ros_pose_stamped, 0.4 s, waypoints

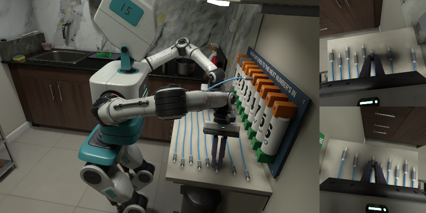R 490 -257 16, 0 -42 -91, -100 1 0, 13. L 492 231 16, 0 42 -91, 100 -1 0, 13. Base. Camera 326 -859 582, -10 87 -48, 99 14 4
right_pose: {position: {x: 0.4897, y: -0.2571, z: 0.0160}, orientation: {x: 0.687, y: -0.693, z: 0.153, w: 0.155}}
right_gripper: {position: 0.0133}
left_pose: {position: {x: 0.4921, y: 0.2306, z: 0.0160}, orientation: {x: -0.692, y: -0.688, z: -0.154, w: 0.153}}
left_gripper: {position: 0.0133}
base: {forward: 0.0000, left: 0.0000, turn_left: 0.000}

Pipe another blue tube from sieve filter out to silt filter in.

right_pose: {position: {x: 0.4932, y: -0.2076, z: 0.0824}, orientation: {x: 0.792, y: -0.564, z: 0.230, w: 0.045}}
right_gripper: {position: 0.0002}
left_pose: {position: {x: 0.4949, y: 0.2289, z: 0.1285}, orientation: {x: -0.797, y: -0.561, z: -0.217, w: 0.059}}
left_gripper: {position: 0.0002}
base: {forward: 0.0001, left: 0.0000, turn_left: 0.000}
